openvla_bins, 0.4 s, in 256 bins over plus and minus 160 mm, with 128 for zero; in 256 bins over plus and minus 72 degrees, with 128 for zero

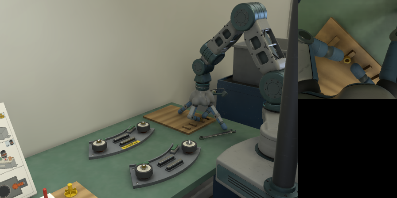R 234 104 1393, 2 93 36, -72 26 -64, 24, tips 0 -22 127, 124 0 138, 0 22 128, -124 0 139. Camera 582, -4 -94 -34

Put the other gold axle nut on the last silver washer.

128 128 128 128 128 128 23 128 132 128 128 128 128 128 124 128 128 128 128
